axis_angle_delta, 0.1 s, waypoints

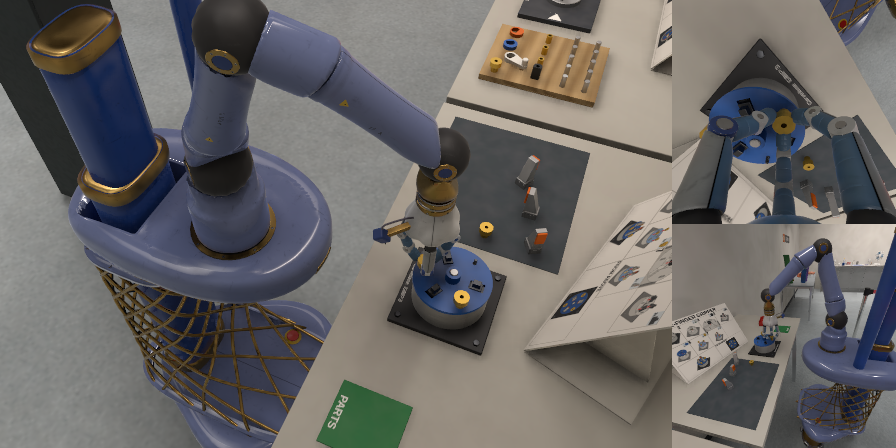R 421 42 946, 0 0 -100, -32 95 0, 19, tips 0 -18 147, 15 9 146, -15 8 146. Base. Camera 550 -569 1817, -27 56 -78, 91 42 -2

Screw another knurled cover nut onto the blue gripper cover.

position: -0.1 0.0 0.0; rotation: 0.00 0.00 -1.00 29.5; gripper: 0.5; thumb: 0.0 1.3 -0.6; index: -1.6 -1.0 -0.9; middle: 1.5 -0.8 -0.9
base: 0.0 0.0 0.0
